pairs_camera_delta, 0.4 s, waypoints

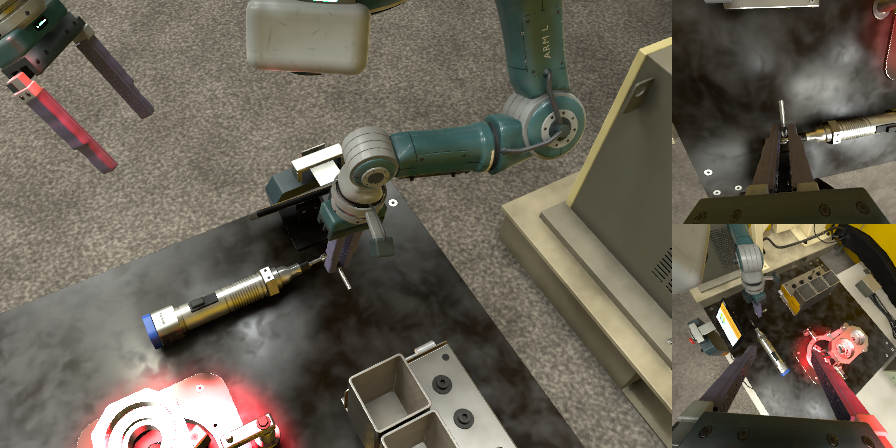R -223 -96 660, 51 66 55, -22 72 -66, 80. L 2 56 927, -16 59 79, -88 27 -39, 10. Camera 1553, 0 -58 -81

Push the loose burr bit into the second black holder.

R: position x=+0 y=+0 z=+0 | L: position x=+10 y=+25 z=-84 rotation rx=+2.5 ry=-35.5 rz=-4.0 grip=-10
